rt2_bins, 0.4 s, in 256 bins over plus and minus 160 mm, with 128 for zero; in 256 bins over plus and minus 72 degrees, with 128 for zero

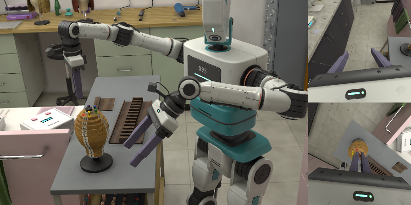R 588 -215 333, -1 0 -100, -17 -99 0, 9. L 631 255 325, 66 -25 -71, -35 -94 0, 91. Base. Camera 1103 1156 994, -47 -76 -45, -83 55 -6

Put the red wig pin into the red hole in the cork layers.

0 128 127 128 128 128 128 255 128 127 128 128 128 128 74 128 128 130
